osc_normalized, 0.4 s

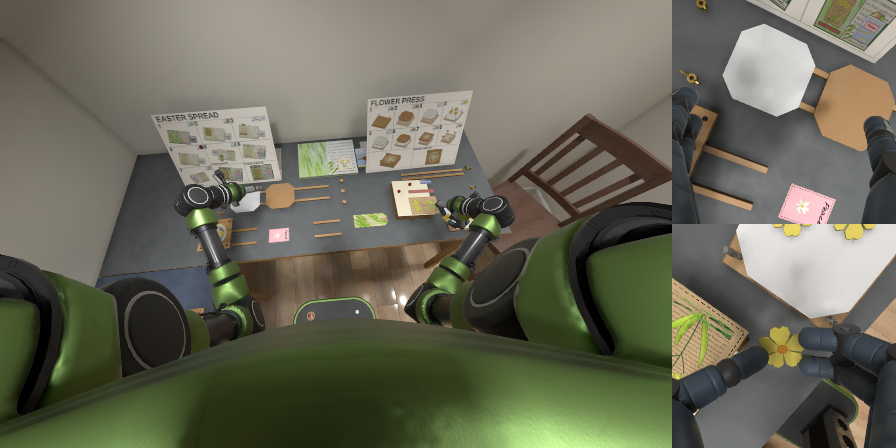R 439 -474 56, 16 -11 -98, -76 -65 -5, 21, tips 0 -20 129, 12 18 130, -12 18 130. L 558 309 132, 47 9 -88, 33 -94 8, 126, tips 0 75 145, 12 -74 147, -12 -74 147. Base. Camera 92 -5 851, 41 -3 -91, -9 -100 0

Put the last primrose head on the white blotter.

[0.025, -0.140, -0.007, 0.083, 0.037, -0.417, 0.91, 0.000, 0.000, 0.000, 0.000, 0.000, 0.000, 0.000, 0.000, 0.000, 0.000, 0.000, 0.000, 0.000, 0.000, 0.000, -1.00, 0.000, 0.000, 0.000, 0.000, 0.000, 0.000, 0.000, 0.000, 0.000, 0.000, 0.000, 0.000]
